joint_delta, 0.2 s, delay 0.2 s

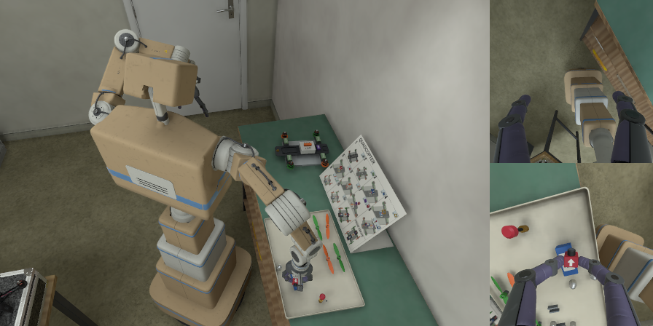R joints 60 137 -135 114 -21 -1 -51, -114 -555 74, 0 0 -100, -29 96 0, 17, tips 0 -18 146, 0 16 146. L joints 124 12 -118 100 -65 29 -94, 383 144 279, 0 0 -100, 0 -100 0, 126, tips 0 75 146, 0 -74 147. Torso joints 620. Base. Camera -625 -596 1293, 60 28 -75, 41 -91 -1

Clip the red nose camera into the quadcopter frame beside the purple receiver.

R500499500499500501501485t500511496i500484494 L499499499498500501498500 B506498523
